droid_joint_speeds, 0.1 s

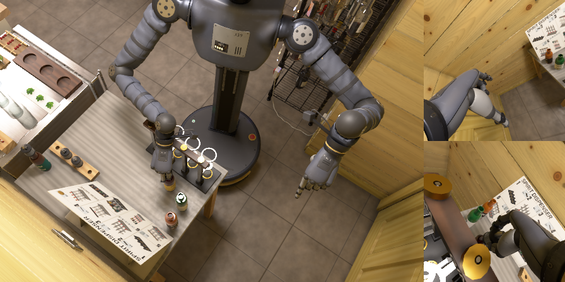R joints 32 32 -53 109 17 -76 48, 517 -110 194, 1 -1 -100, 99 16 1, 27, tips 15 26 124, 23 67 125, 6 69 125, -9 41 57, -20 38 54. L joints 54 58 -19 109 70 -97 16, 520 340 502, 0 0 -100, -97 26 0, 72, tips 15 12 123, 15 -106 124, 6 -44 74, -10 -40 66, -21 -39 60. Torso joints 860. Base. Camera 920 121 1463, -41 -8 -91, -27 96 4

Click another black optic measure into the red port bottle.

[-0.05, -0.06, -0.03, -0.19, -0.07, 0.17, -0.01, 0.87, 0.000, 0.000, 0.000, 0.000, 0.000, 0.000, 0.000, 0.000, 0.000, 0.000, 0.000, 0.000, 0.000, 0.000, 0.000, 0.04, -0.05, -0.04, -0.07, -0.04, 0.00, -0.03, 0.26, 0.000, 0.000, 0.000, 0.000, 0.000, 0.000, 0.000, 0.000, 0.000, 0.000, 0.000, 0.000, 0.000, 0.000, 0.000, -0.002, 0.000, 0.000, 0.00]
